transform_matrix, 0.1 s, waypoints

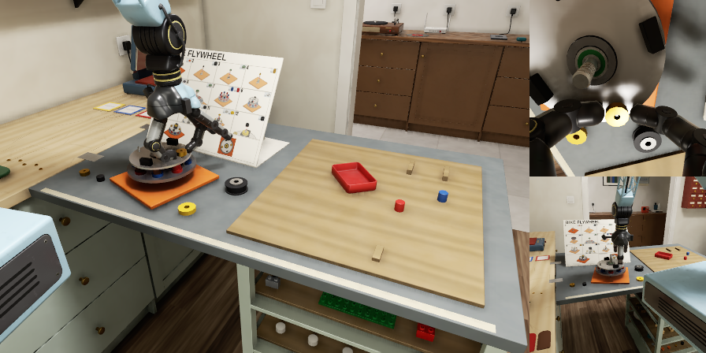R 681 22 83, 5 -2 -100, 88 -48 5, 27, tips 0 -27 157, 30 125 157, 0 24 160, -30 125 157. Camera -69 -413 474, 84 25 -48, 28 -96 -2
matrix: 0.476 0.878 0.046 0.681 0.879 -0.476 -0.019 0.022 0.005 0.050 -0.999 0.083; gripper: 0.027; thumb: 0.000 -0.027 0.157; index: 0.030 0.125 0.157; middle: 0.000 0.024 0.160; ring: -0.030 0.125 0.157

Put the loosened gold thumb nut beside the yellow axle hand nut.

matrix: 0.484 0.874 0.044 0.680 0.875 -0.483 -0.022 0.022 0.002 0.049 -0.999 0.083; gripper: 0.019; thumb: 0.000 -0.022 0.157; index: 0.030 0.125 0.158; middle: 0.000 0.021 0.160; ring: -0.030 0.124 0.157
